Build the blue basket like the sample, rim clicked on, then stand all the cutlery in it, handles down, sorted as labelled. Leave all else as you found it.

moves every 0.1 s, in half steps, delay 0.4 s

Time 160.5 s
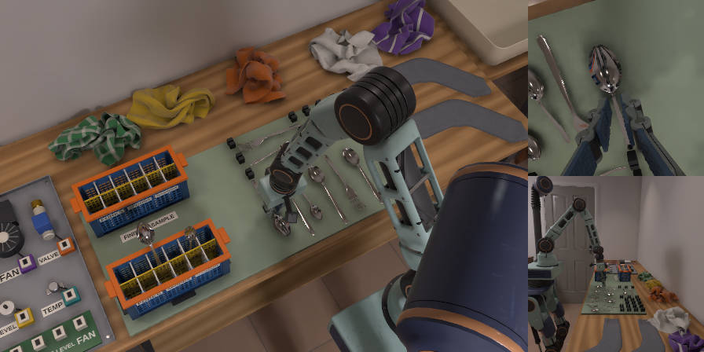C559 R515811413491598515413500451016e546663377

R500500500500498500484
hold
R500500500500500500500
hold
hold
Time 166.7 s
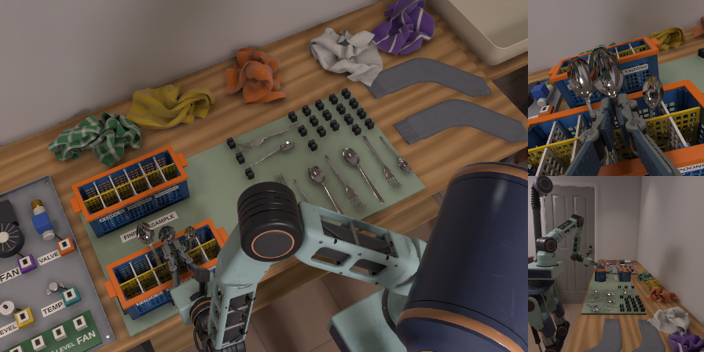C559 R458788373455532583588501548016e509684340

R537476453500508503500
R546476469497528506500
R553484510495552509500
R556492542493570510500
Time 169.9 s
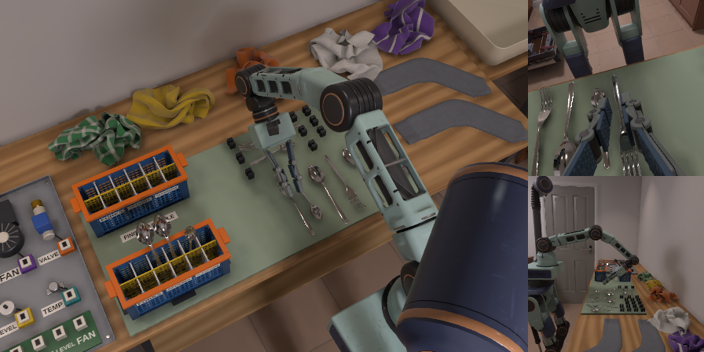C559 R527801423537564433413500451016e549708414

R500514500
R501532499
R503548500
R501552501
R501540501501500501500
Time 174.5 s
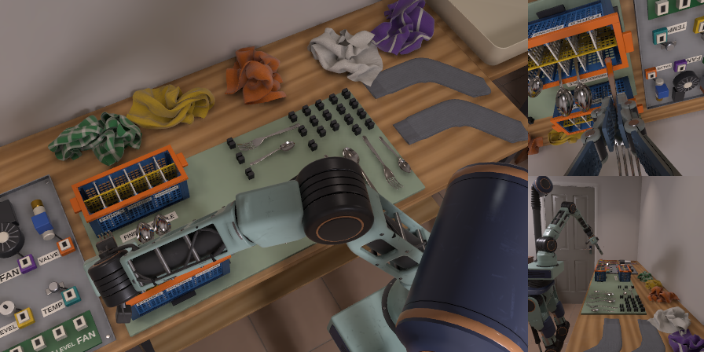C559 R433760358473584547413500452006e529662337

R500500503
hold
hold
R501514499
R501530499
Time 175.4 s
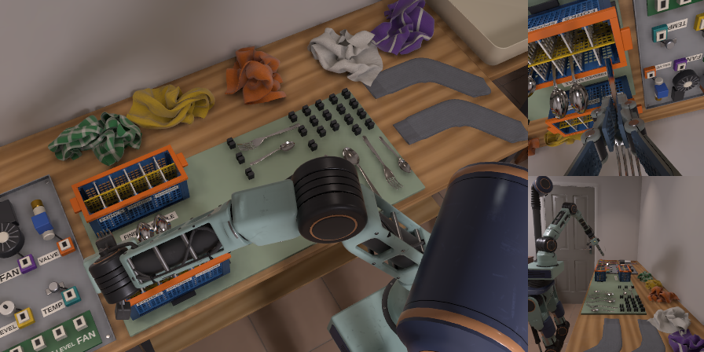C559 R433764359473584548412500452006e527663337

R500558500
R501546499
R501530499
R501518499
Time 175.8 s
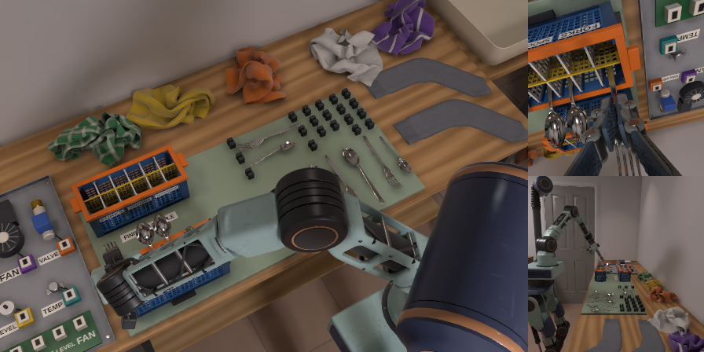C559 R432779359473584548412500452006e521669336

R500506500
R500502500
hold
R500500500501500501500
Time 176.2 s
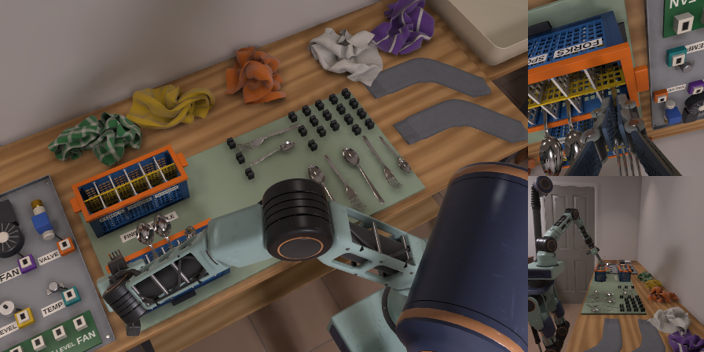C559 R433787358473584548412500452006e518672334

hold
hold
R500498500500500500510
hold
hold
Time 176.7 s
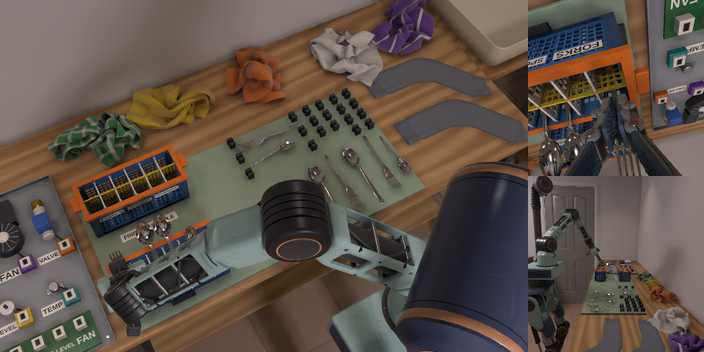C559 R433787359473583548412499452006e518672334

hold
R500498497
R504488493
R508474485
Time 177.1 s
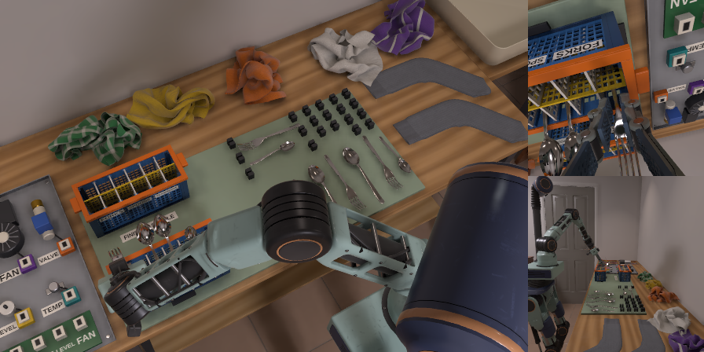C559 R433787358473583548412499452016e518672334

R519456479499500499500
R531448480497500495500
R555464514495500488500
R575492554493500478500
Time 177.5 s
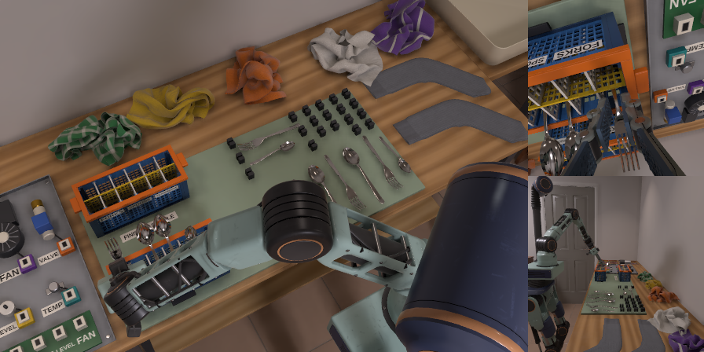C559 R433785357473583548412499452016e520670334

R585508579490502472500
R592512586488502471500
R598514585487500472500
R598514582484500475500
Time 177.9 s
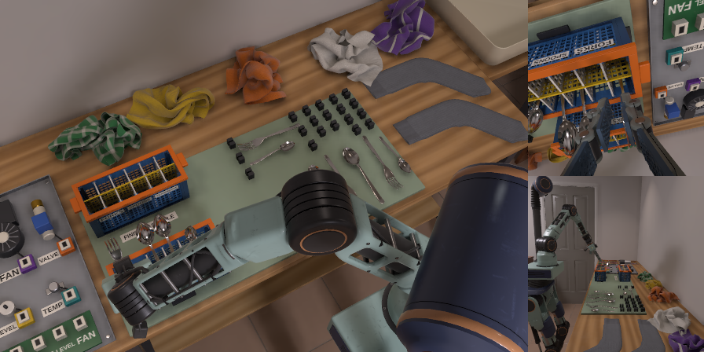C559 R442777358478586546413504451016e527663338

R598514577482502478500e537488563
R600516574482502481500
R604518572481502485500
R604518569480502490500
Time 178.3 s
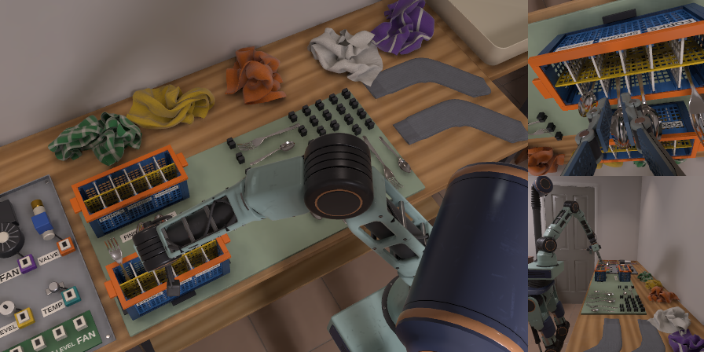C559 R463779376496592538415517450016e534659350

R603518565478502494500
R605520562480502495500
R607524561483504501500
R605524559485504505500
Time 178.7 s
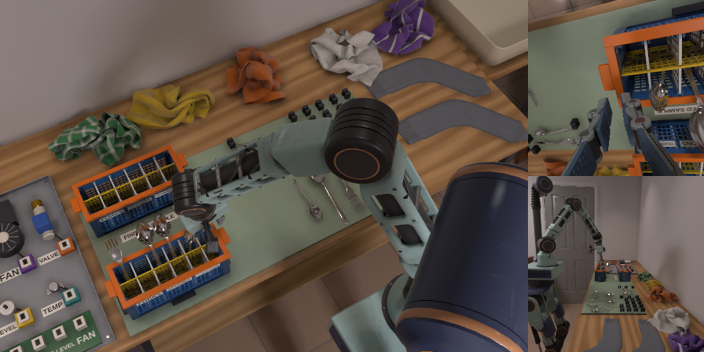C559 R485783392508597524417520448016e544656362

R607526558486504506500
R605528554490506508500
R596528549492506509500
R586526542495504509500
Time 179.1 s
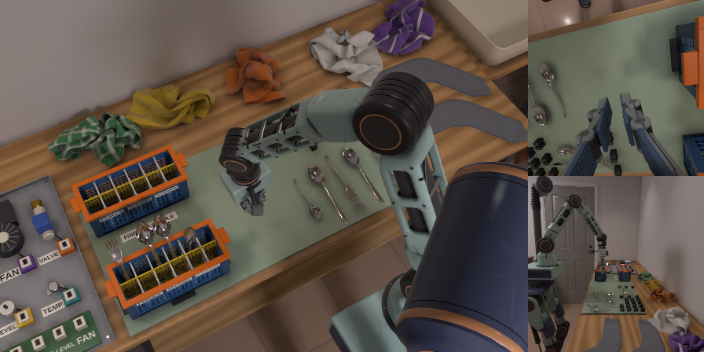C559 R509788406509599510416512448016e557655371

R564530531497504506500
R541532520499504504500
R517528508
R506520503
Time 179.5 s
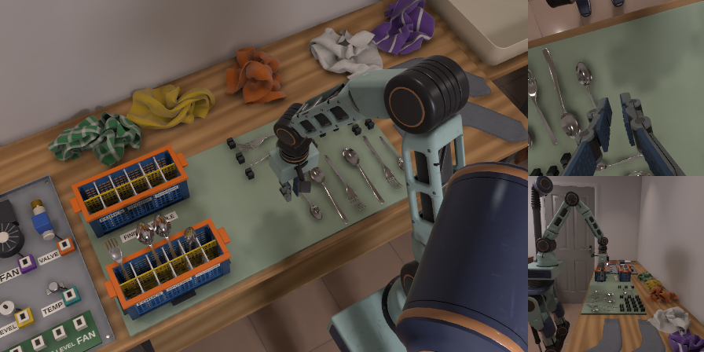C559 R530794417502600502413503450016e569655379

R500510500
hold
hold
hold
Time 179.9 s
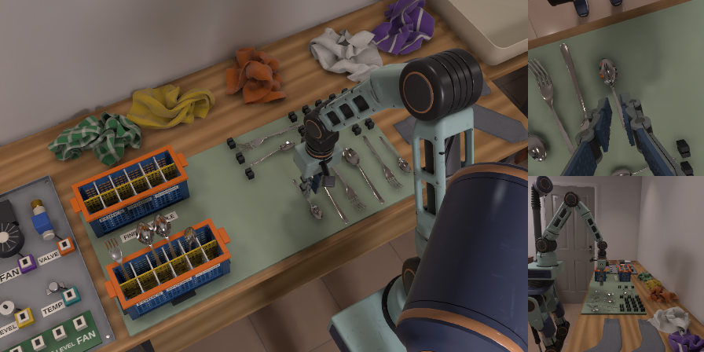C559 R538800421499600500412499452016e571658384

R500516500
R500532500
R501546501500498500500
R501552501
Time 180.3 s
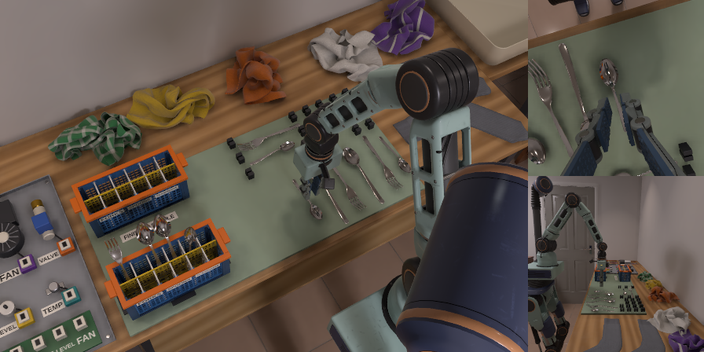C559 R538801421499600501412500452016e570658385

R500542500
R500526500
R501510501
hold
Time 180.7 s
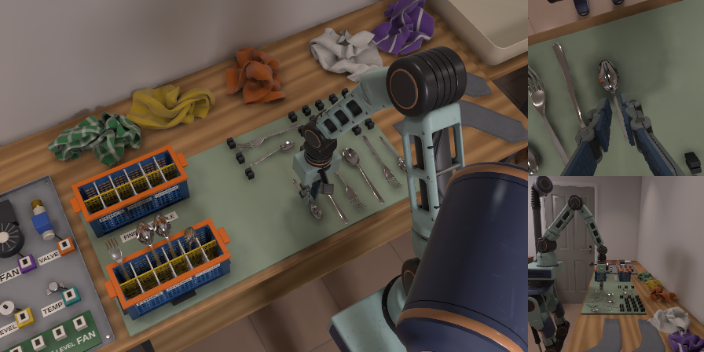C559 R538810421499600500413500451016e567663390

hold
hold
R499500499500500500484
hold
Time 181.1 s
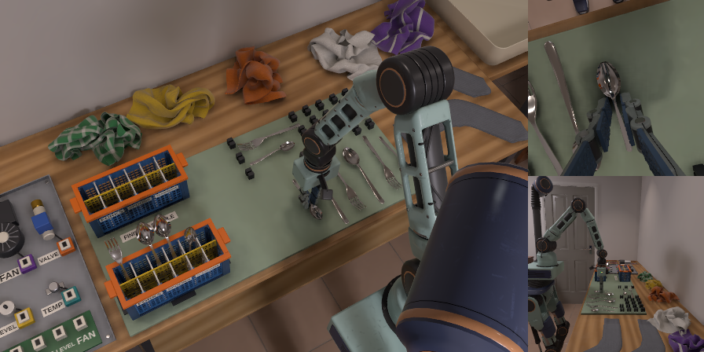C559 R539814421499600501413500451016e565665392

R500500500
hold
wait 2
R500490500e511496499
R500476500
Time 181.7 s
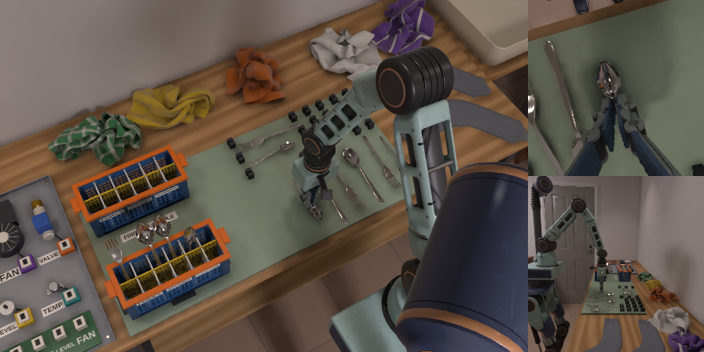C559 R538814421499600501413500451005e565665392

R501454499499496499500
R501434493497492495500
R500434482494478486500
R501456466489456477500
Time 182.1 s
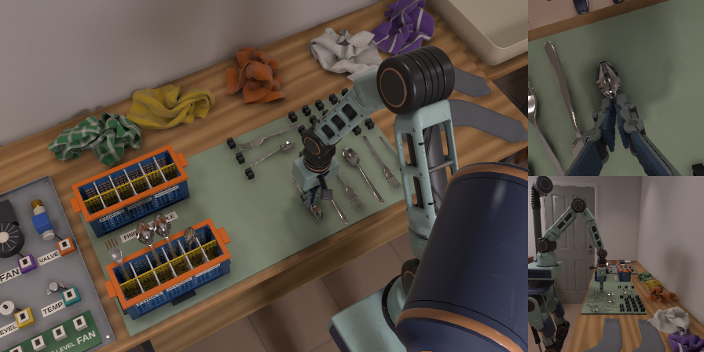C559 R538812421499600501413500451005e567664391

R503474455486440468500
R504480450482432463500
R502482450484430461500
R499480459487430461500
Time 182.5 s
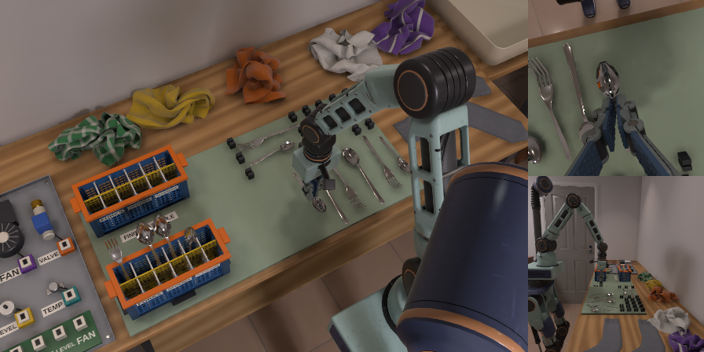C559 R539800418506600498419504441005e569658384

R497478465492430461500
R491476474495430461500
R486474482497430462500
R481472491498430463500
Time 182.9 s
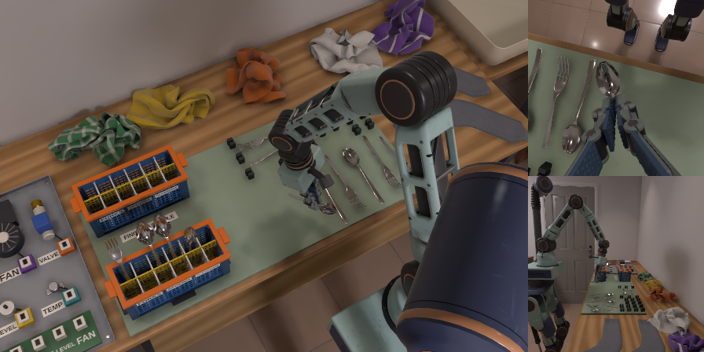C559 R539795408535594497462512408005e558660382

R476470494504430466500
R467470495508428467500e453512466
R456470495512428468500
R444470493515430471500
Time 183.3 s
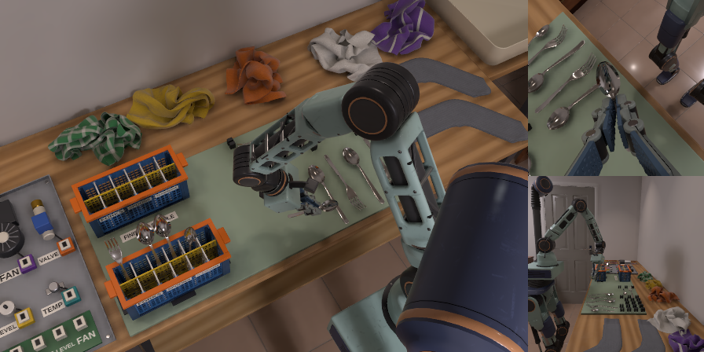C559 R537789403557580520518511402005e545663377

R431468490518426474500
R421468486520426478500
R412468478524426482500
R408468468528426487500
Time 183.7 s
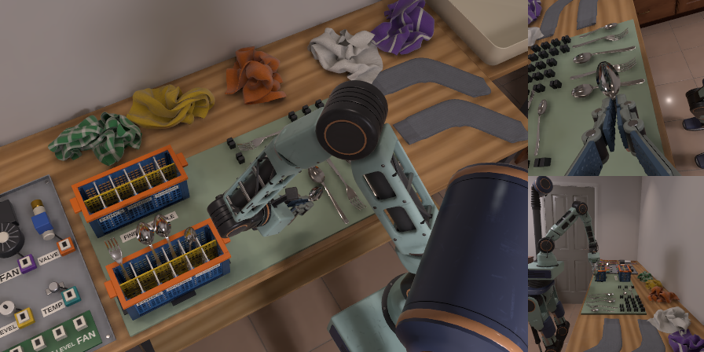C559 R528783402554563556568507427005e535665368

R401466454528426493500
R399466439530428500500e469516445
R398468430529430504500e466522448
R408472431526438507500e470522452
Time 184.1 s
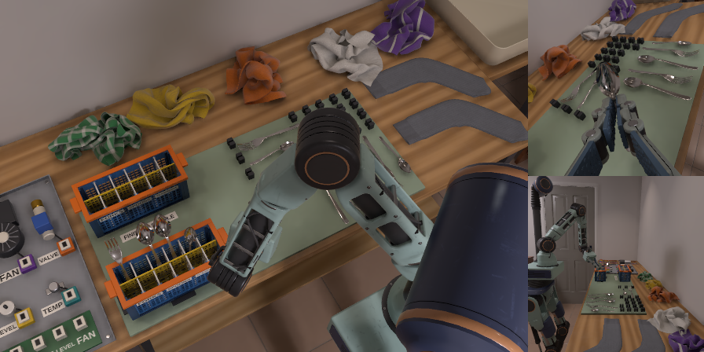C559 R510776397522543588597502475005e527667355

R422482452520452507500
R441498485514468505500
R459508509509482502500
R477512517
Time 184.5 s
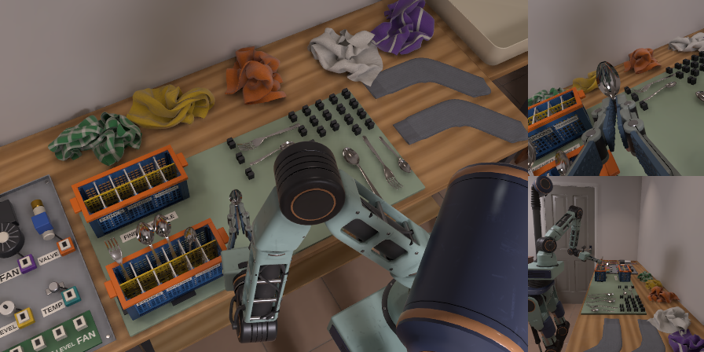C559 R488768383472522593596501528005e520671344

R489508515500498500500
hold
hold
R501500501
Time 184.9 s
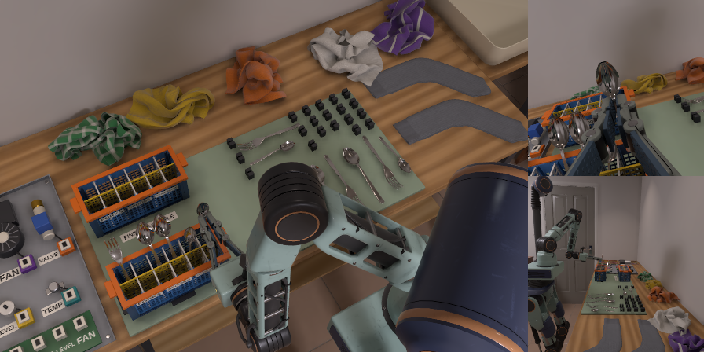C559 R476768380453512587588500548005e516675343

hold
hold
R501516499
R501536499
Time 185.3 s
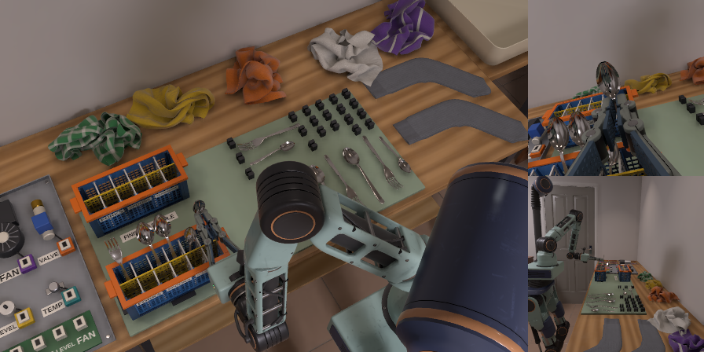C559 R476769382452513587588500548005e516675343

R500556497
R501568496499500501500
R501566496
R501556499
R501536499
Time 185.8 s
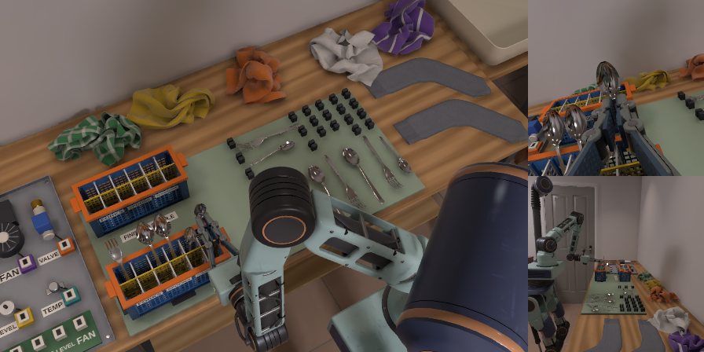C559 R476776382452513587588500548005e511682343

R501520499e491518489
R501510499
hold
hold
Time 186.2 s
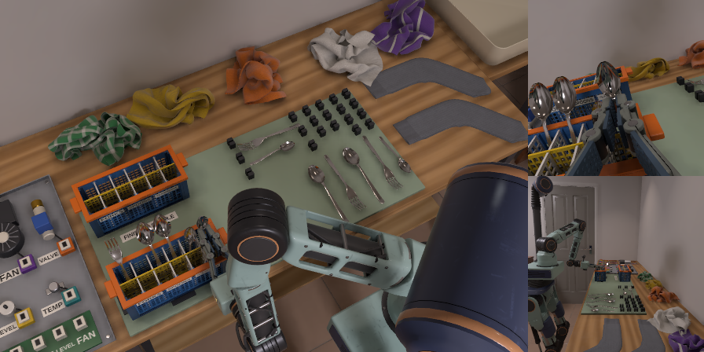C559 R476788381452512587588501548005e504694342

hold
R500498500500500500510
hold
hold
hold
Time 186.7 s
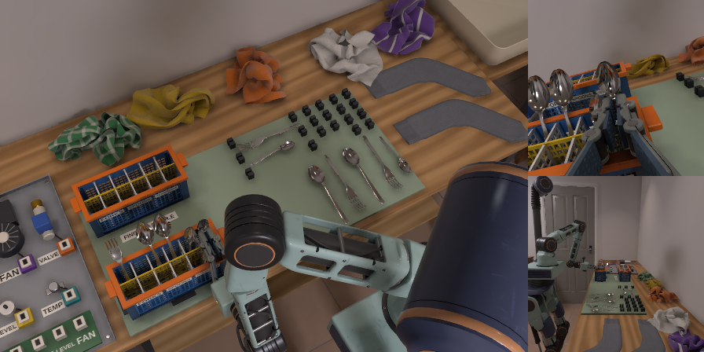C559 R476789381452513587588501548005e504695341

R504500493
R510498480e500500479
R524492468499502501500e505492453
R538488461497508503500e506486454
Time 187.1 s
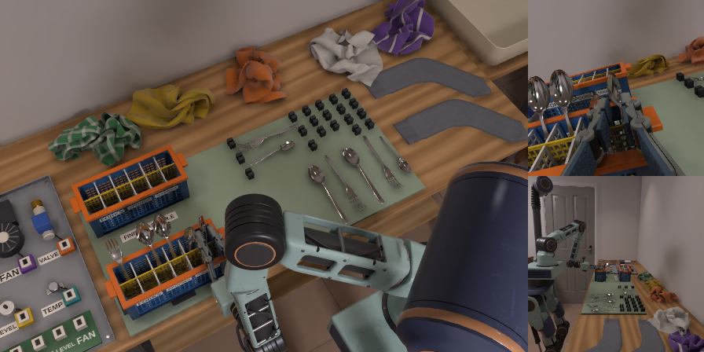C559 R476789381452513587588501548016e504695341

R544486496492522503500e512476492
R539488562486540504500e521458548
R534490611480550504500
R534494627479554505500
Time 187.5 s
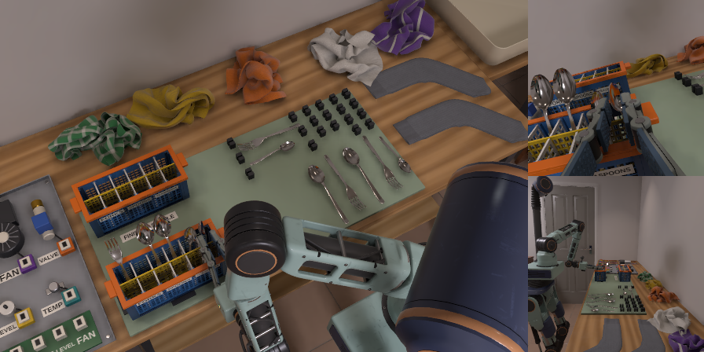C559 R480788376453513587588502547016e504693333

R535496628478556507500
R534500624476556506500
R534504627476554506500
R532510623478552507500
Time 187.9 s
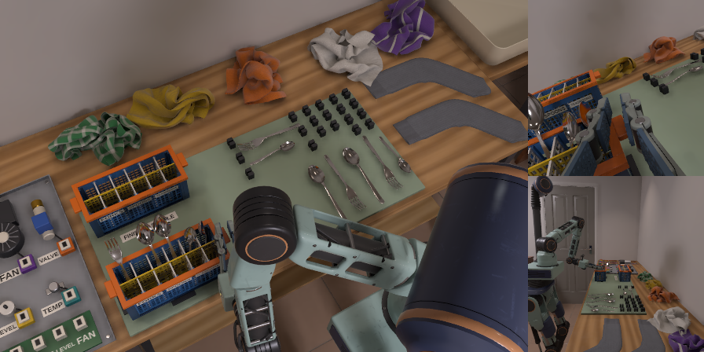C559 R488785390480523595598509518016e511684348

R532514623479554505500
R531516624479554505500e528528589
R531522624478552507500
R532524626479552508500
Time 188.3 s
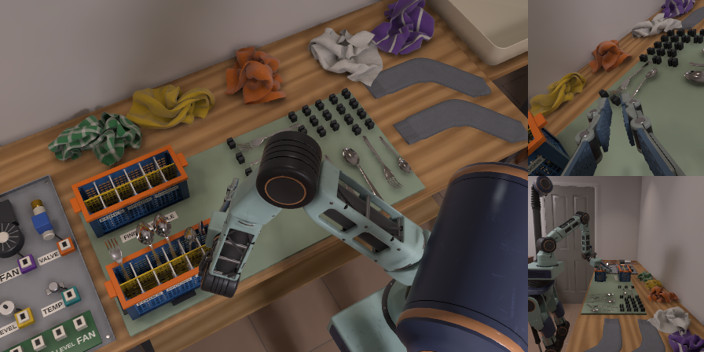C559 R496786419519539590596512475016e519679366

R531526619481550507500
R524526608483544507500
R518528588488536505500
R512532562492526503500
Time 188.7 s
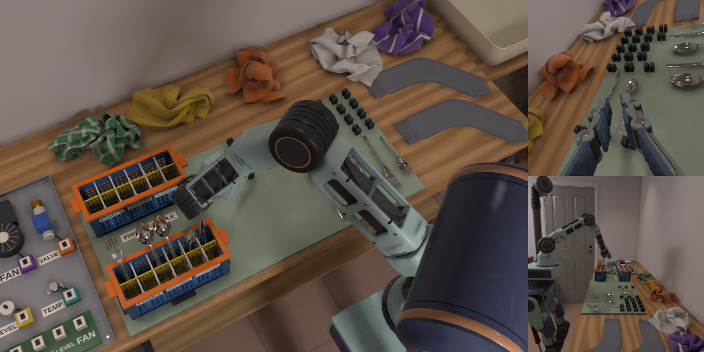C559 R503790446550554567576509436016e525689385

R508532536496514502500
R502526515
R499516501
hold
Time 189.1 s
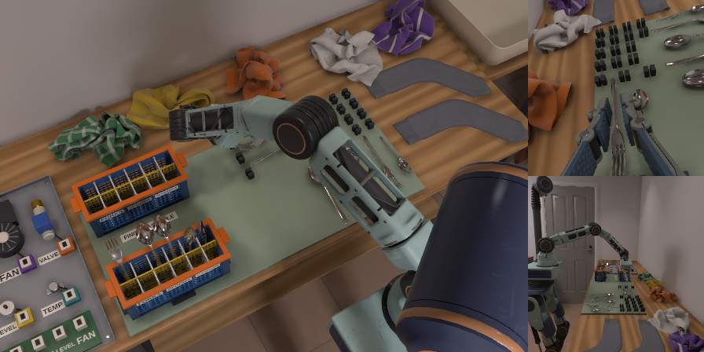C559 R509796467566563541551501414016e526709398

hold
hold
R500498500500500500500
R500500500
